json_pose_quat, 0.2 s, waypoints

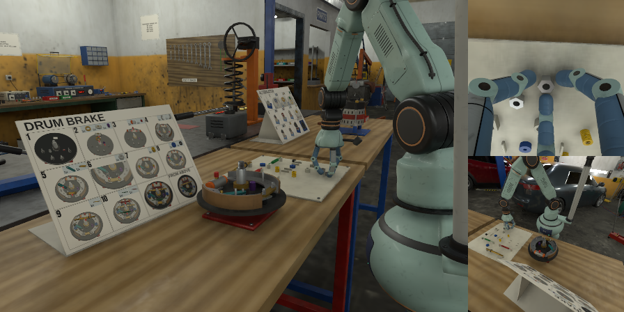R 269 -314 15, 0 0 -100, 47 88 -1, 26, tips 0 -21 147, 18 11 147, -18 11 147. Base. Camera -9 787 355, 49 -83 -25, -86 -51 -1
{"arm": {"position": [0.269, -0.314, 0.015], "rotation": [0.001, -0.240, -0.971, 0.002], "gripper": 0.026, "thumb": [0.000, -0.021, 0.147], "index": [0.018, 0.011, 0.147], "middle": [-0.018, 0.011, 0.147]}, "base": [0.000, 0.000, 0.000]}

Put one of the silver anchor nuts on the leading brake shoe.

{"arm": {"position": [0.269, -0.313, 0.014], "gripper": 0.015, "thumb": [0.000, -0.015, 0.147], "index": [0.014, 0.008, 0.147], "middle": [-0.013, 0.007, 0.147]}}
